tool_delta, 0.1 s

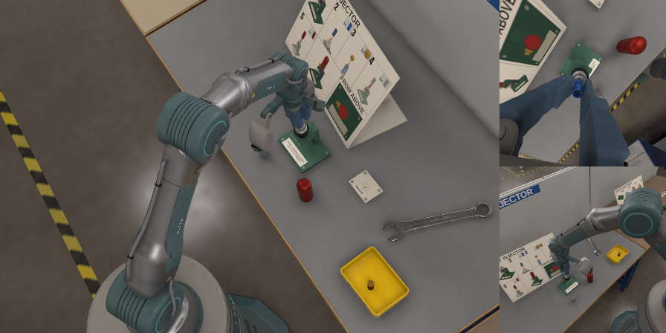R -109 1505 807, 0 100 0, -68 0 -74, 16. Base. Camera 1680, -14 90 41, 99 16 0

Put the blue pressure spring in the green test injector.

R500500505500500500494 B500500500
